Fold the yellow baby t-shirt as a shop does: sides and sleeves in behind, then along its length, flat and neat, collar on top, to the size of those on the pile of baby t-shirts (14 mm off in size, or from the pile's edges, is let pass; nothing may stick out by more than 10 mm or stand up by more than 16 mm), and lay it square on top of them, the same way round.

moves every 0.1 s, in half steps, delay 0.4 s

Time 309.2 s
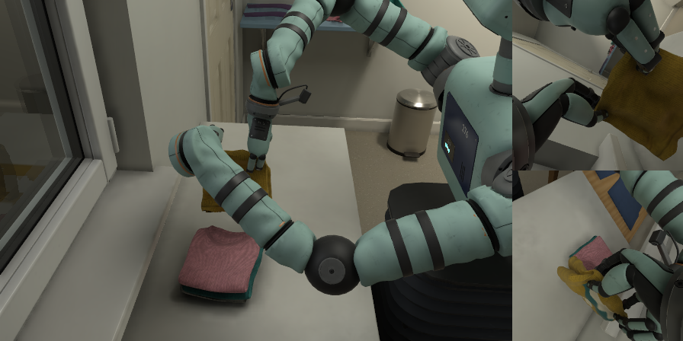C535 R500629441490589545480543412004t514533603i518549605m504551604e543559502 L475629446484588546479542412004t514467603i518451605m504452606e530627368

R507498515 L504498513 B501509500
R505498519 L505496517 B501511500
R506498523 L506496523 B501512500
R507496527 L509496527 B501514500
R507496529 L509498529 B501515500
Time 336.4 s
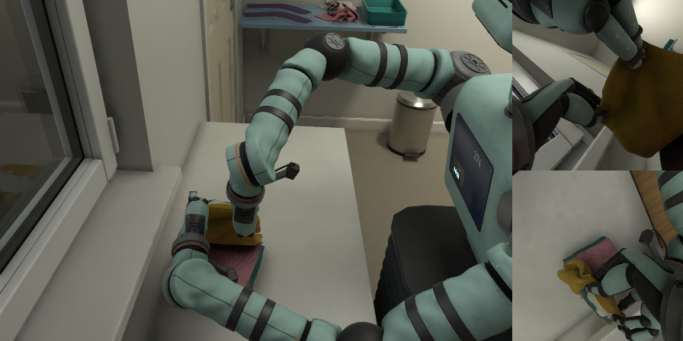C535 R494643416491559581489580441004t513526606i517542605m504543606e533575454 L470642420479552583490583445004t513468603i517452605m503452604e541649345

hold
R503496504
hold
hold
hold
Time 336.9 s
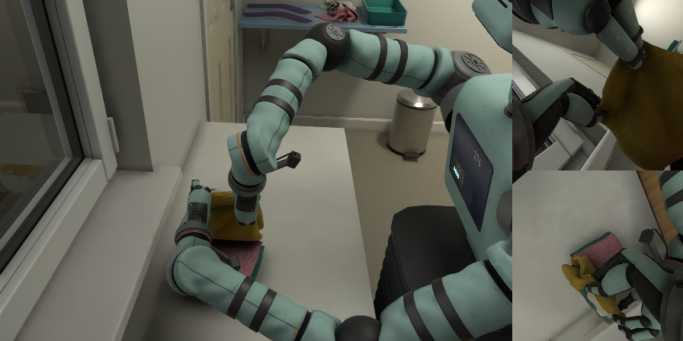C535 R495640420492557582489581442004t513526606i517542605m504543606e533572457 L470640424479551583490584446004t513468603i517452605m503452604e541649347

hold
R501498496 L501498496
R500500488 L500500490
R499502482 L499500484
R499504480 L499502480
R498504478 L498504476
R498506476 L498506474
R498506476 L498506474
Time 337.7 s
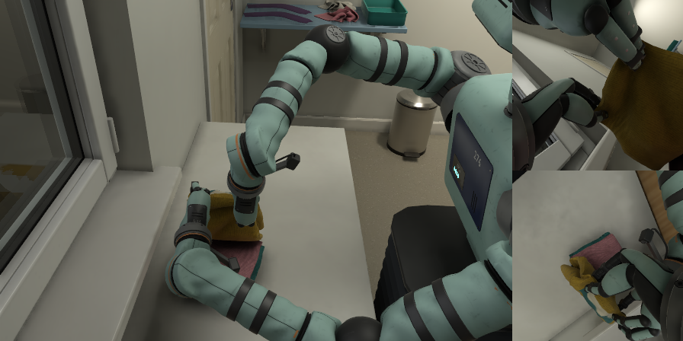C535 R494641417492557582489581442004t513526606i517542605m504543606e533574454 L470641421479551583490584446004t513468603i517452605m503452604e541649346

R498508476 L498508476
R498510476498498500500 L498510478
R498510478 L498510478
R499510482498500500500 L499510482498500500500
R500510486 L499508484
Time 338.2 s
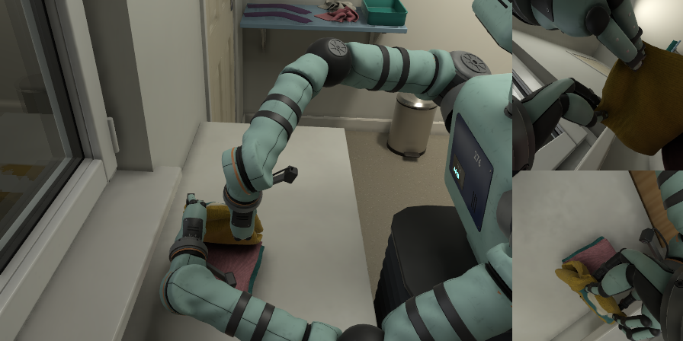C535 R493644410492557582489581442004t513526606i517542605m504543606e534578447 L468644414479551583490584446004t513468603i517452605m503452604e541649343

R500508488 L500506488498500500500
R501504492498500502500 L501506492
R502502498
hold
hold
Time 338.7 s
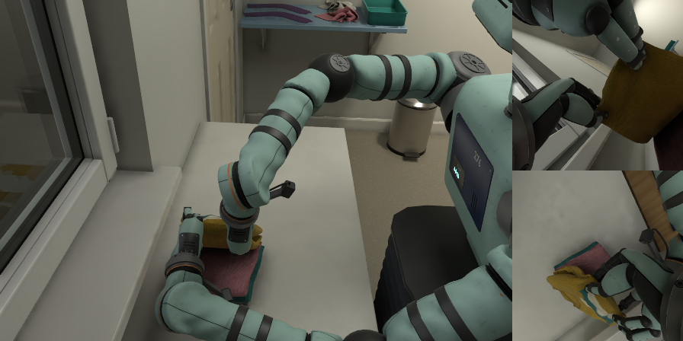C535 R492647405492558581490580442004t513526606i517542605m504543606e534583441 L467647409479552583490583445004t513468603i517452605m503452604e541649341

R504496501
hold
hold
hold
hold
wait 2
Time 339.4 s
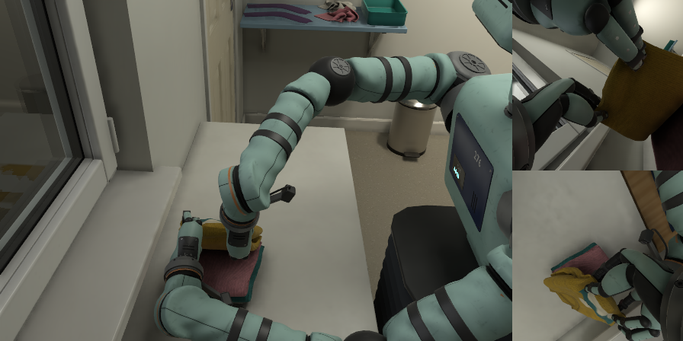C535 R491648404491558581489580441004t513526606i517542605m504543606e535583441 L467647408479552583490583445004t513468603i517452605m503452604e541649341

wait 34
R502500498498500500500 L502500498498500500500
R501504494496500501500 L501502492496500501500
R501506492494500501500 L500506490494500501500
R500506490492500501500 L500508488492500501500
R500508488492500501500 L502508486492500501500
R500508488494500501500 L502508487494500501500
R500506490494500501500 L500506490494500501500
R503506491494498501500 L501504492494500501500
hold
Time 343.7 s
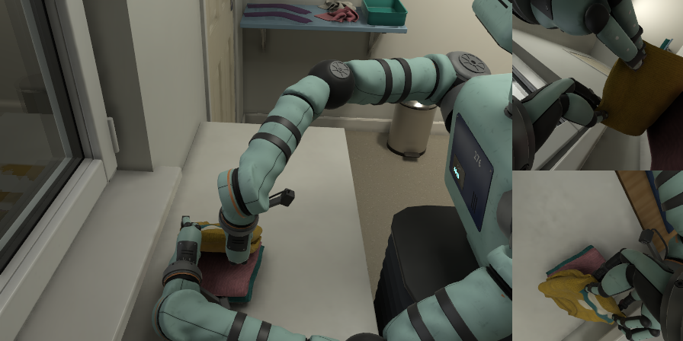C535 R491650401491562578488577437004t513526606i517542605m504543606e534585440 L467650405478556580489580441004t513468603i517452605m503452604e541648338

R502498502
L502496502
hold
hold
R502500500 L502500500
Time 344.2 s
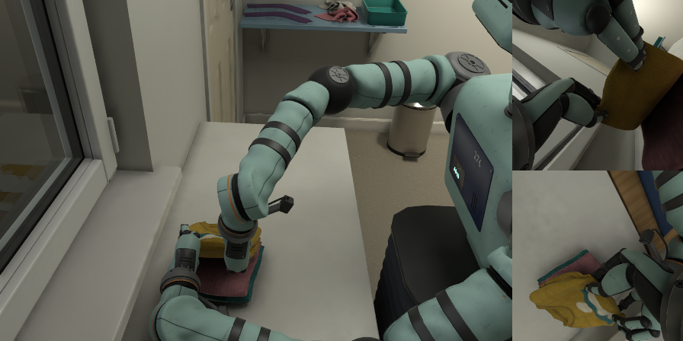C535 R490652399490565575488574434004t513526606i517542605m504543606e535587440 L466652403478559578489578438004t513468603i517452605m503452604e541648337

R502504498498500500500 L502504498498500502500
R501508496496500501500 L503508495496500503500
R503512495494500501500 L503512493494500501500
R503516495 L501516494
R501518496496500503500 L501516496496500501500
R501518496494500503500 L501518496494500501500
